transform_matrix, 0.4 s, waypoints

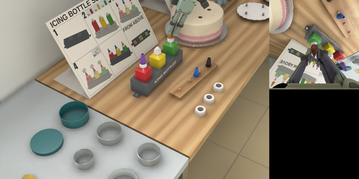R 729 100 154, 27 20 -94, -60 80 0, 15. Base. Camera 176 1087 869, 45 -60 -66, -82 -56 -5
matrix: -0.754 -0.597 0.273 0.729 -0.561 0.802 0.204 0.100 -0.341 0.000 -0.940 0.154; gripper: 0.015
base: 0.000 0.000 0.000

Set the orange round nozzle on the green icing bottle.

matrix: -0.754 -0.597 0.274 0.729 -0.561 0.802 0.204 0.100 -0.341 0.000 -0.940 0.148; gripper: 0.012
